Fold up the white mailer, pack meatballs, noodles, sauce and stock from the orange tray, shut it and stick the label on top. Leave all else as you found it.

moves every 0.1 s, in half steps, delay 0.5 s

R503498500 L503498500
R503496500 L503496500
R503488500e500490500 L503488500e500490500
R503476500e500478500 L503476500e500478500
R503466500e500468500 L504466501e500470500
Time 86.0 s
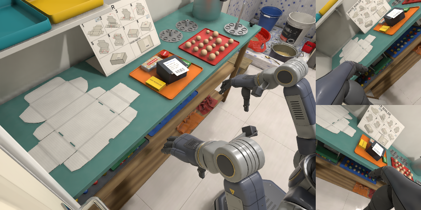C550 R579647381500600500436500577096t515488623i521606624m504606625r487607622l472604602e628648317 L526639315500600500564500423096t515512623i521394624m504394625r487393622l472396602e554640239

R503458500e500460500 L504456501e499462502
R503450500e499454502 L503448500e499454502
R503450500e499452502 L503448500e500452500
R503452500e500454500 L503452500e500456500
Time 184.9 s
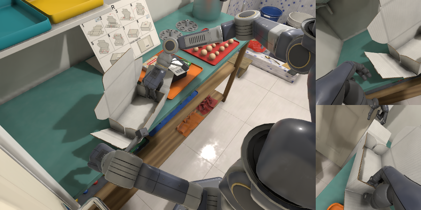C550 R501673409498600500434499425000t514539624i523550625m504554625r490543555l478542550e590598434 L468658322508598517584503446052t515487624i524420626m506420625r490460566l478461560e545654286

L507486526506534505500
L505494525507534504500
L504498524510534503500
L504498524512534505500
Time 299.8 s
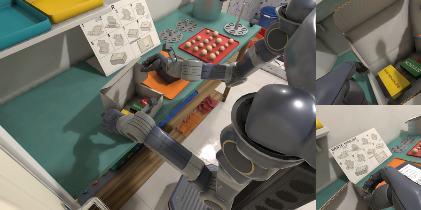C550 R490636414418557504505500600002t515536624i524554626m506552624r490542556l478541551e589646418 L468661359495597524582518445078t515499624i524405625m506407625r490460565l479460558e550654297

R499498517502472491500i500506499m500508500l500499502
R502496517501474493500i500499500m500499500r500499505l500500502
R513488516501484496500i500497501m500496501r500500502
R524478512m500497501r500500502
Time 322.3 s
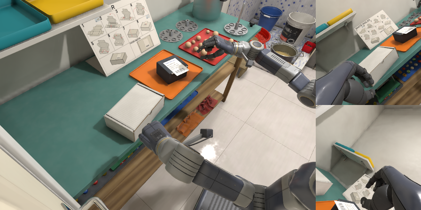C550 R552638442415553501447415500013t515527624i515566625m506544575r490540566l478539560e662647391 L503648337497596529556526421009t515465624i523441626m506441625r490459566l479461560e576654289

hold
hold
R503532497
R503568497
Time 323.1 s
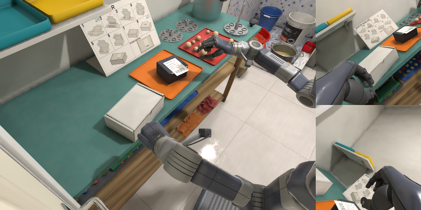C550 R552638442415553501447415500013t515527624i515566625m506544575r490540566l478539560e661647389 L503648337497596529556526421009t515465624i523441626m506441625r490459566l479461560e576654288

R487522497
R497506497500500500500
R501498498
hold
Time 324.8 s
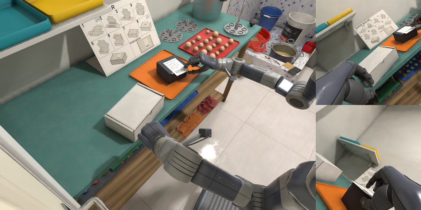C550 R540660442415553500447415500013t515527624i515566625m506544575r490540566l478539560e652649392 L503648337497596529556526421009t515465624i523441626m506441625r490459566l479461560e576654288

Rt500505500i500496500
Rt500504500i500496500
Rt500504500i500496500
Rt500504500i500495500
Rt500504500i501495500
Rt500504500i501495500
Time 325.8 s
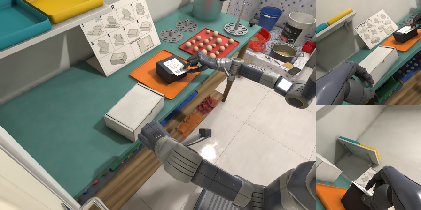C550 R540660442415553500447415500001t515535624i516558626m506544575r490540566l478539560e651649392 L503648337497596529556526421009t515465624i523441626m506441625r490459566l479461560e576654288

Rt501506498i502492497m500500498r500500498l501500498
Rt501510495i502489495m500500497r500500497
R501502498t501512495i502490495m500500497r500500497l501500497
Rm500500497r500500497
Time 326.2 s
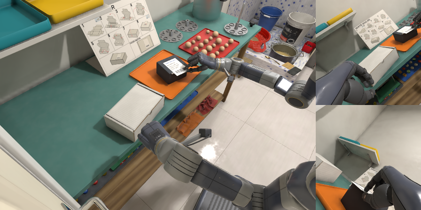C550 R540660442415553500447415500000t515539625i516554626m506544575r490540566l478539560e651649392 L503647337497596529556526421009t515465624i523441626m506441625r490459566l479461560e576654288

Rm500500497r500500497l501500498
Rt501508497m500500497r500500497l500500498
Ri502488496m500500497r500500497l500500498
R501498498t501507498m500500497l500500498
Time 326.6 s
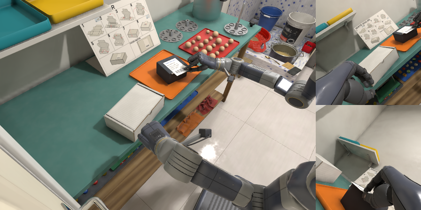C550 R540660442415553500447415500000t515539624i517552626m506544572r490540564l479539558e651649392 L503648337497596529556526421009t515465624i523441626m506441625r490459566l479461560e576654288

R501488498i502487495m500500497r500501497l500501498e508496509
R504478498
R504472498t501509497i501489496m500500497l500501498
R504468498 L499498502
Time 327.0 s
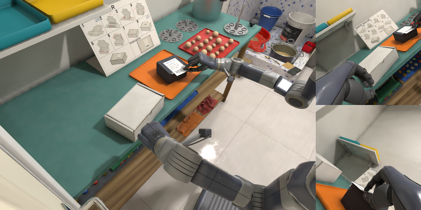C550 R540660442415553500447415500000t515542623i517554625m506544568r490540560l479540555e651649392 L503648337497596529556526421009t515465624i523441626m506441625r490459566l479461560e576654288

R503468500m500501498r499501499l500501499 L484500523505508504500
R501470498 L465502546508516506500
R500472497 L452502562509520508500
R498470499t503510497r500502499 L447500568510522510500
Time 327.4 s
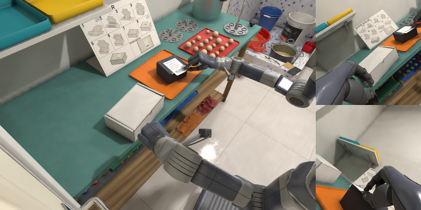C550 R539657442415553500447415500000t515541624i517552625m506544565r490541557l479540553e653649393 L503648337497596529556526421009t515465624i523441626m506441625r490459566l479461560e576654288

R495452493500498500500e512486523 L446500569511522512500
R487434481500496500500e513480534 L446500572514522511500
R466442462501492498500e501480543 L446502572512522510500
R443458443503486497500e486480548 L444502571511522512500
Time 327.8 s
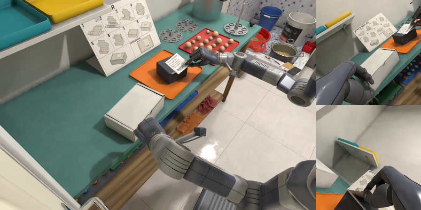C550 R540651442415553500447415500000t514541624i517551625m506545563r490542556l478542551e654648394 L498648344496594533549531418009t515465624i523441626m506441625r490459566l479461560e569652294

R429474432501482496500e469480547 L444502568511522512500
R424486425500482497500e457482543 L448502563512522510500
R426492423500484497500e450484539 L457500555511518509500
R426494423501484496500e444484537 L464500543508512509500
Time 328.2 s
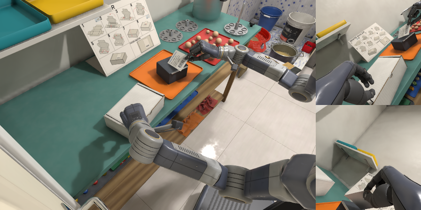C550 R537640439416554498446416499000t514541624i517551625m506545563r490543556l478542551e656644401 L485648361496591542531541414009t515465624i523441626m506441625r490459566l479461560e557646303

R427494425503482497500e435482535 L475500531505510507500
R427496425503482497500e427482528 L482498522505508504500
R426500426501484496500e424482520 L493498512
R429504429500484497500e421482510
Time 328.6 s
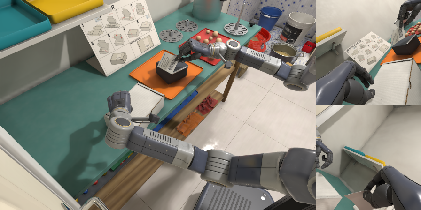C550 R521635424418556488444417491000t514541624i517551625m506545563r490543556l478542551e648640411 L473649376497587549513549414009t515465624i523441626m506441625r490459566l479461560e544636310

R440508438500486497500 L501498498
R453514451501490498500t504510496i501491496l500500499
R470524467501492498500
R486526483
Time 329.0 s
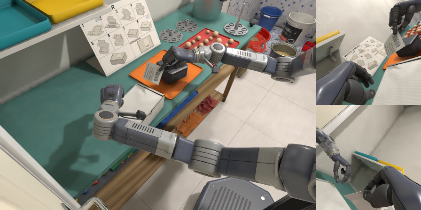C550 R505635406423559477443420482000t514541624i517551625m506545563r490543556l478542551e632635417 L467649383497585553504553415009t515465624i523441626m506441625r490459566l479461560e539631312

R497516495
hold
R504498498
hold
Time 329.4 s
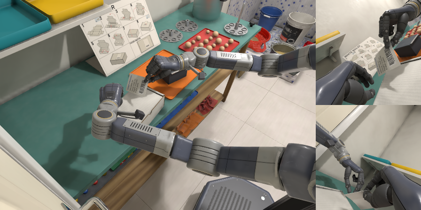C550 R492638393427561470443421476000t514541624i517551625m506545563r490543556l478542551e619634416 L467649383497585553505553415009t515465624i523441626m506441625r490459566l479461560e539630312

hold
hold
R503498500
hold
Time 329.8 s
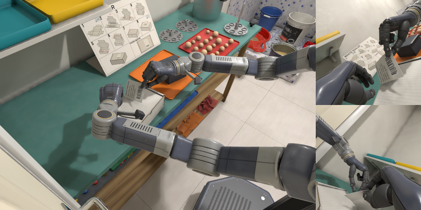C550 R491641392427562469443421476000t514541623i517551625m506545563r490543556l478542551e619635414 L467649383497585553505553415009t515465624i523441626m506441625r490459566l479461560e539630312

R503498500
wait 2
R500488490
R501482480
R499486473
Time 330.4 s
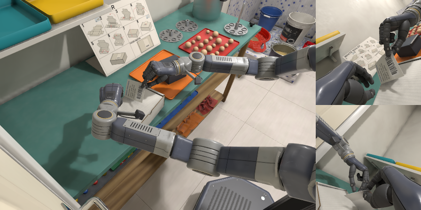C550 R491641392427562469443421476000t514541623i517551625m506545563r490543556l478542551e619635414 L467649383497585553505553415009t515465624i523441626m506441625r490459566l479461560e539630312

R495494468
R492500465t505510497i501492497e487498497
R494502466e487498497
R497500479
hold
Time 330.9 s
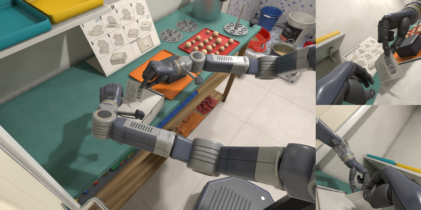C550 R491639389427562469443421476000t514541623i517551625m506545563r490543556l478542551e619634415 L467649383497585553505553415009t515465624i523441626m506441625r490459566l479461560e539630312

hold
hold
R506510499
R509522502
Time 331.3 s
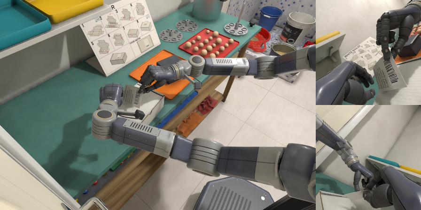C550 R489639382427562469443421476000t515541624i517552625m506545563r490543556l478542551e617634414 L467649383497585553505553415009t515465624i523441626m506441625r490459566l479461560e539630312

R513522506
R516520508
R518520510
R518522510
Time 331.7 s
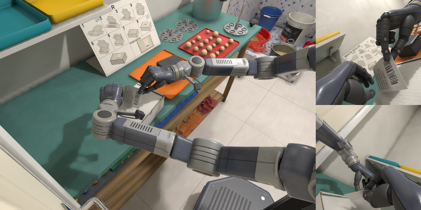C550 R490640383427562469443421476000t515541624i517552625m506545563r490543556l478542551e617635414 L467649383497585553505553415009t515465624i523441626m506441625r490459566l479461560e539630312

R516524508
R515524507
R513526506
R512526505
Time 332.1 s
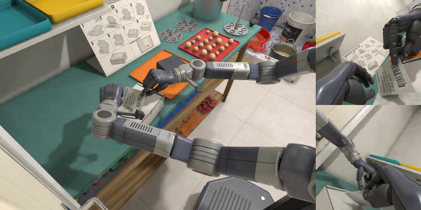C550 R492645384427561469443421476000t515541624i517552625m506545563r490543556l478542551e620638410 L467649383497585553505553415009t515465624i523441626m506441625r490459566l479461560e539630312

R510526503e504506493
R509524505
R506514502
hold
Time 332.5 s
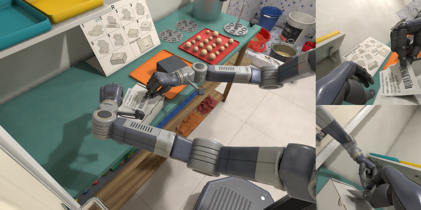C550 R495651386427561469443421476000t515541624i517552625m506545563r490543556l478542551e623642407 L467649383497585553505553415009t515465624i523441626m506441625r490459566l479461560e539630312

R503498497
hold
L504500501
L514508517
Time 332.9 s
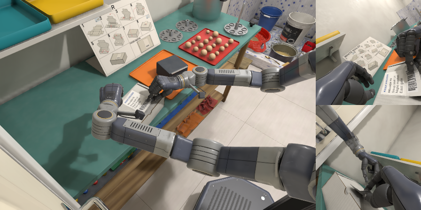C550 R497656388427561469443421476000t515541624i517552625m506545563r490543556l478542551e624643405 L467649383497585553505553415009t515465624i523441626m506441625r490459566l479461560e539630312

L525514533
L531516538
L528516536
L520516527
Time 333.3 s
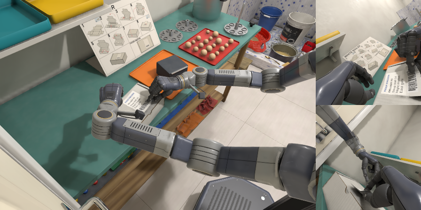C550 R497656387427562469443421476000t515541624i517552625m506545563r490543556l478542551e624643405 L467649383497585553505553415009t515465624i523441626m506441625r490459566l479461560e539630312

L513516516
L508516506
L503516500
L500516497
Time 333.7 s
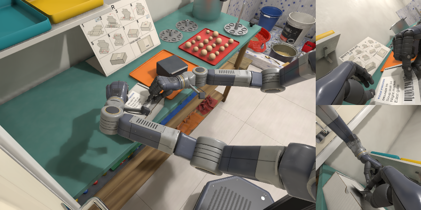C550 R497656387427562469443421476000t515541624i517552625m506545563r490543556l478542551e624643405 L472653391497585553505553415009t515465624i523441626m506441625r490459566l479461560e542632314

L501514496
L504514498
Lt498504501
Lt498506502
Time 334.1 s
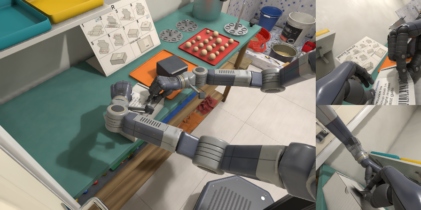C550 R497656387427562469443421476000t515541624i517552625m506545563r490543556l478542551e624643405 L474656394497585553505553415008t516465624i523441626m506441625r490459566l479461560e543632315

Lt498507502
Rt504507498i501494498 Lt498508502
Rt501502499i500498499 Lt497509502
Rt500499500i500501500 Lt497510503
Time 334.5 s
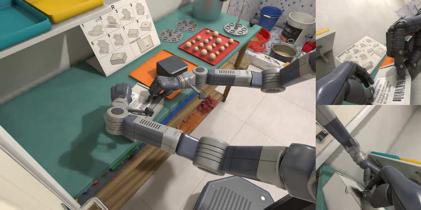C550 R497656387427562469443421476000t515541624i517552625m506545563r490543556l478542551e624643405 L474658393497584553505554416004t516460623i523441626m506441625r490459566l479461560e543633314

Rt500498500i500502500 L503508500t497511503
Rt500497500i499503500 Lt497512503
Rt500496500i499505500 Lt497513502
Rt500493500i499506500m500499505r500498504l501499503 Lt497513502
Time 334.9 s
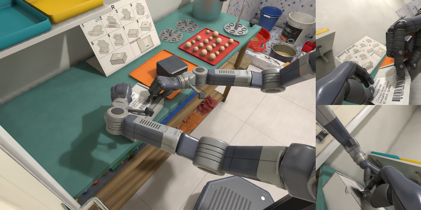C550 R497656387427562469443421476000t515541624i517552625m506545563r490543556l478542551e624643405 L474658393497584553505554416004t516460623i523441626m506441625r490459566l479461560e543633314

Rt501493500i499505500m500499504r500499503l500499503 Lt497514502
Rt501494500m500499507r500498507l501498506 Lt497514503
Rt502495501m500500504r500499504l500499503 Lt497515503
R503498500501500498500t501493500i499505500m500501504r500500504 Lt496515503
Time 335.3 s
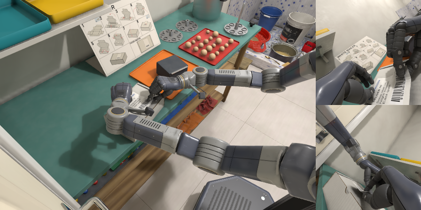C550 R497656387427562469443421476000t514538624i516555625m506545563r490543556l478542551e624643405 L474657394497584554505554416005t516461624i523441626m506441625r490459566l479461560e543633315

R498498499504500493500t501493500m500500502r500500502l500500502 Lt496516503
R497498497506500484500m500500502r500500502
R495498496508500481500m500500502r500500502 Lt496517503
R493500496508500481500t500498501r500499501l501500502
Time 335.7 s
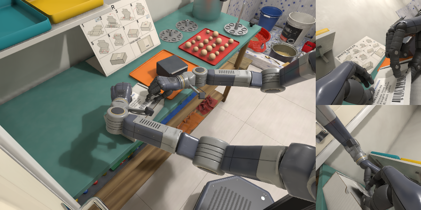C550 R497656387427562469443421476006t515531624i516560625m507544570r490541562l478539556e624643405 L474657394497584554505554416006t516462623i523441626m506441625r490459566l479461560e543633315

R493500496508500481500m499500502r500499501
R493500496508500481500t500499501 Lt497517503
R494500498505500488500t499499501
Rt499500501 Lt497518503
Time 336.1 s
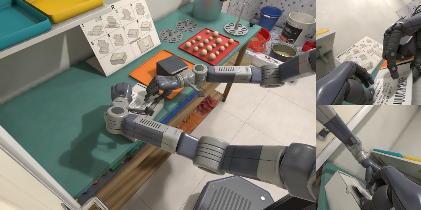C550 R496656387434570472436428473013t516526624i515564625m507544573r490541565l478539558e623638412 L474657394497584554505554416006t515463624i523441626m506441625r490459566l479461560e543632315

R500502497
Rt499500500
R501500498 Lt497518502
R512496502t498499500e508494509
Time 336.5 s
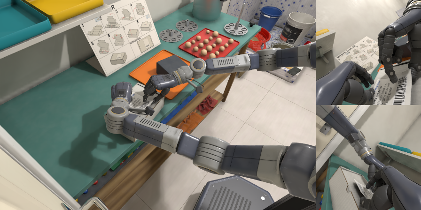C550 R495656387443579476428438469013t516526625i515565625m506544574r490540566l479539559e618627422 L474657394497584554505554416007t515463624i523441626m506441625r490459566l479461560e543632315

R521492507 Lt496519502
R530490511t499500500
R532492511t501501500
R522496505 Lt496519503
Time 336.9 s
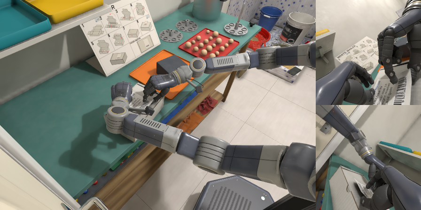C550 R496657387443579476428438469011t516528625i515565625m506544574r490540566l479539559e618627422 L474657394497584554505554416007t515464624i523441626m506441625r490459566l479461560e543632315

hold
hold
Lt497519503
hold
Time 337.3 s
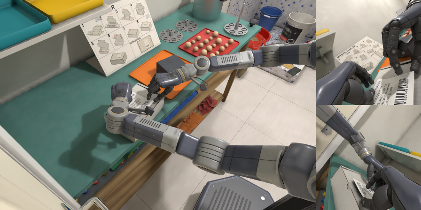C550 R501655389443579476428438469012t514528625i515565625m506544574r490540566l479539559e624626425 L474657394497584554505554416008t515464624i523441626m506441625r490459566l479461560e543633315

hold
R498500499
hold
hold
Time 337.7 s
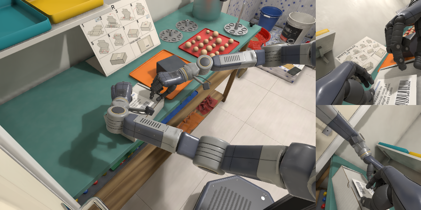C550 R502655389443579476428438469011t515528625i515565625m506544574r490540566l479539559e625626425 L474657394497584554505554416008t515464624i523441626m506441625r490459566l479461560e543633315

hold
R504474501i501500500
R509448502
R512440502e503438541
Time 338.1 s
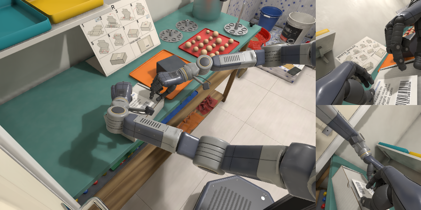C550 R502655390443579476428438469011t515528625i515565625m506544574r490540566l479539559e625626425 L474657394497584554505554416008t515464624i523441626m506441625r490459566l479461560e543633315

R512444502i499500500e504440537
R507466501e502466520
Re499492504
Lt497518502
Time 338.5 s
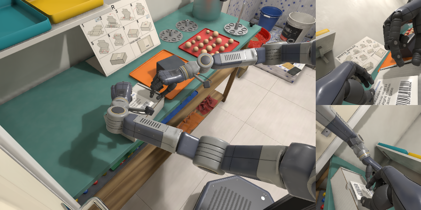C550 R503649390443579476428438469011t515528625i516565625m506544574r490540566l479539559e626621428 L474657394497584554505554416008t515464624i523441626m506441625r490459566l479461560e543633315

hold
hold
Rt500496501i500506502m500499504
Rt499484502i501516503m499503521
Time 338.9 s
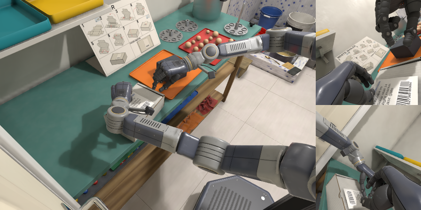C550 R505642391443579476428438469011t515528625i515565625m506544574r490540566l479539559e626613434 L474657394497584554505554416008t515464624i523441626m506441625r490459566l479461560e543633315

Rt500470501i503528501m499525542
R500498497t501468498i505529498m500548542
Rt501476496i504521497m501556526
Ri505513497
Rm501518500
hold
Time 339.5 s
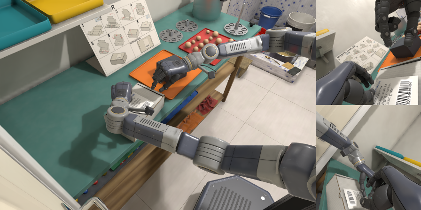C550 R505642391443579476428438469028t514518627i516577628m505544590r490540566l479539559e626613434 L474657394497584554505554416008t515464624i523441626m506441625r490459566l479461560e543633315

Re500506497
Rm500501500e502520488
Re504538480
Re504548473
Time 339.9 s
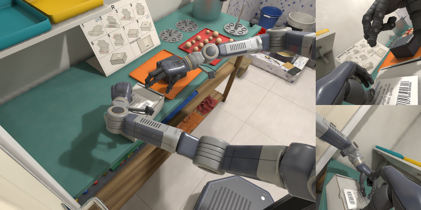C550 R505642391443579476428438469096t515489623i522605625m506603626r490540566l479539559e626613434 L474657394497584554505554416008t515464624i523441626m506441625r490459566l479461560e543633315

Re503550468
Re499550463
Re498548462
Re498530475
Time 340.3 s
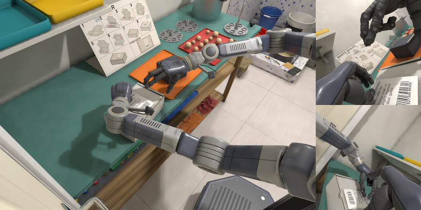C550 R505642391443579475428438469096t515488623i523606624m506606625r490540566l479539559e627617431 L474657394497584554505554416008t515464624i523441626m506441625r490459566l479461560e543632315

hold
hold
L500494490t497521502i500497500m500497500
R498500499501502498500t500504501i500496501m500495500 L498476480497498500500t497524502i500495500m500495500
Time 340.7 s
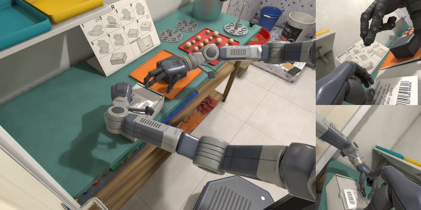C550 R505642391443579476428438469096t515488623i523606624m506607625r490540566l479539559e628628424 L474657394497584554505554416008t515464624i523441626m506441625r490459566l479461560e543632315

R491504498500514490500t500511501i500488501m500488500 L495472459494486495500t498529500i500487500m500487500
R484508497498524483500t500509501i501487501m500488500 L492474437490474490500t500529496i500483500m500482500
R481506498497528482500i501496500m500495500 L491478423489470488500t502511498i500480500m500481500
R480506496497528482500t499505500i500497500m500496500 L488482417489468488500t502497499i500486500m500486500
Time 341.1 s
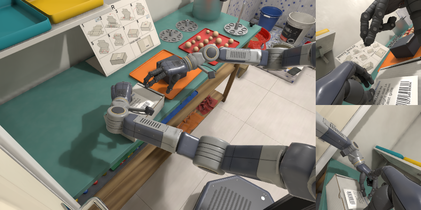C550 R505642391443579476428438469096t515488623i523606624m506607625r490540566l479539559e627629423 L474657394497584554505554416009t515465624i523441626m506441625r490459566l479461560e543633315

R477508499498530480500 L486484416489466488500t502491501e519518487
R477512502498532480500t500503500 L486486416490466487500t501493501
R479512503500530482500t500504500i500499500m500498500 L488486417489468485500
R480512502500530482500t501500500m500499500 L486486416487468487500
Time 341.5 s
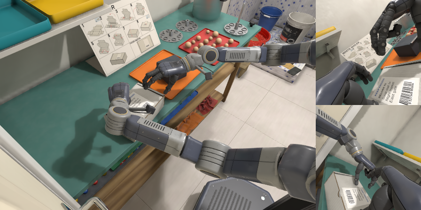C550 R502644391448583482419445479081t515498624i524593626m506595625r490540566l479539559e623625425 L472651383494587548519548415061t513501624i524425626m506425626r490459566l479461560e548638311

R480510502498530480500t500499500 L486486416489468488500
R480512502498530480500 L488484417489468488500
R480512502498530480500 L488486417487468487500
R480512502500530482500 L486486419487468487500
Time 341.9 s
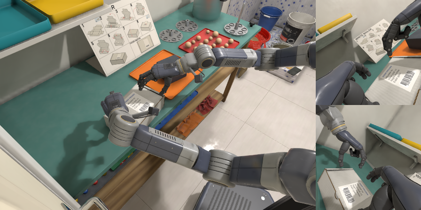C550 R497646391458590491409458499075t515502624i523592626m506592625r490540566l479539559e614629419 L469648365492592539545539420063t515493625i524415626m506414626r490459566l479461560e552642307

R480514502500528482500 L485484418489468488500
R483516502498528480500 L487486425488470490500
R486516501498530480500e447468477 L494492454492482494500
R487518500498528483500e449468477
